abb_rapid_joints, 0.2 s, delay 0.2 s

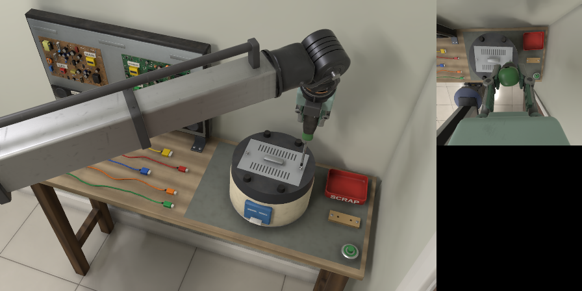R joints 48 95 207 208 16 -83 -52, 709 -643 324, 34 3 -94, 6 -100 -1, 32. Torso joints 707. Base. Camera -15 -709 986, 63 25 -73, 37 -93 0
MoveAbsJ [48.1,95.3,207.5,207.8,15.9,-83.0,-51.8], vmax, fine, tool0;
g_MoveTo 32.1;
Set_torso [706.7];
Set_base [0.0,0.0,0.0];

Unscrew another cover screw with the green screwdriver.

MoveAbsJ [43.1,95.4,192.1,192.4,-4.3,-75.2,13.4], vmax, fine, tool0;
g_MoveTo 0.0;
Set_base [-0.2,-0.1,0.0];
